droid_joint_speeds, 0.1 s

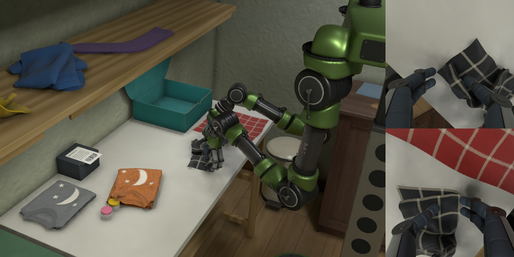R joints -11 4 109 11 -75 163, 532 -108 28, 0 0 -100, -87 -49 0, 37, tips 0 -28 146, 12 27 147, -12 27 147. L joints -20 -2 117 12 -72 164, 481 52 34, 6 -4 -100, 80 -59 7, 52, tips 0 35 146, 12 -34 147, -12 -34 147. Torso joints 557. Base. Camera -133 1438 1040, 39 -78 -49, -89 -46 3

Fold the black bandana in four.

[0.00, -0.01, -0.08, 0.01, 0.09, -0.02, 0.71, 0.000, 0.000, 0.000, 0.000, 0.000, 0.000, 0.000, 0.000, 0.000, -0.03, -0.04, -0.05, -0.01, 0.09, 0.00, 0.58, 0.000, 0.000, 0.000, 0.000, 0.000, 0.000, 0.000, 0.000, 0.000, 0.000, 0.000, 0.000, 0.00]
